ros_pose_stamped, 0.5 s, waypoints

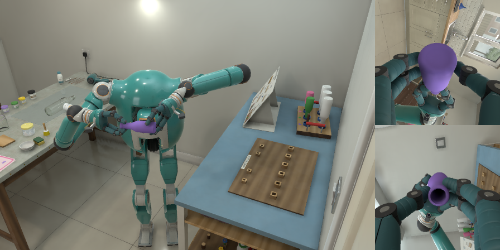R 517 -61 388, 43 90 -3, -9 2 -100, 15, tips 0 -17 145, 12 15 146, -12 17 146. L 532 41 386, 67 -66 -35, 41 -7 91, 40, tips 0 29 145, 12 -28 146, -12 -29 146. Base. Camera 1615 143 1037, -86 4 -51, 5 100 -1
right_pose: {position: {x: 0.5165, y: -0.0612, z: 0.3878}, orientation: {x: -0.691, y: 0.187, z: -0.121, w: 0.688}}
right_gripper: {position: 0.0154}
right_thumb: {thumb_x: 0.0000, thumb_y: -0.0165, thumb_z: 0.1448}
right_index: {index_x: 0.0115, index_y: 0.0147, index_z: 0.1462}
right_middle: {middle_x: -0.0115, middle_y: 0.0172, middle_z: 0.1460}
left_pose: {position: {x: 0.5319, y: 0.0409, z: 0.3864}, orientation: {x: 0.714, y: 0.409, z: 0.154, w: 0.548}}
left_gripper: {position: 0.0401}
left_thumb: {thumb_x: 0.0000, thumb_y: 0.0287, thumb_z: 0.1451}
left_index: {index_x: 0.0115, index_y: -0.0276, index_z: 0.1464}
left_middle: {middle_x: -0.0115, middle_y: -0.0294, middle_z: 0.1464}
base: {forward: 0.0000, left: 0.0000, turn_left: 0.000}

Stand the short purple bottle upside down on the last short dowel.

right_pose: {position: {x: 0.5163, y: -0.0615, z: 0.3884}, orientation: {x: -0.690, y: 0.187, z: -0.121, w: 0.689}}
right_gripper: {position: 0.0225}
right_thumb: {thumb_x: 0.0000, thumb_y: -0.0212, thumb_z: 0.1452}
right_index: {index_x: 0.0115, index_y: 0.0186, index_z: 0.1463}
right_middle: {middle_x: -0.0115, middle_y: 0.0211, middle_z: 0.1461}
left_pose: {position: {x: 0.5317, y: 0.0410, z: 0.3863}, orientation: {x: 0.714, y: 0.409, z: 0.154, w: 0.548}}
left_gripper: {position: 0.0239}
left_thumb: {thumb_x: 0.0000, thumb_y: 0.0057, thumb_z: 0.1371}
left_index: {index_x: 0.0115, index_y: -0.0084, index_z: 0.1413}
left_middle: {middle_x: -0.0115, middle_y: -0.0114, middle_z: 0.1414}
base: {forward: -0.0001, left: 0.0001, turn_left: 0.000}
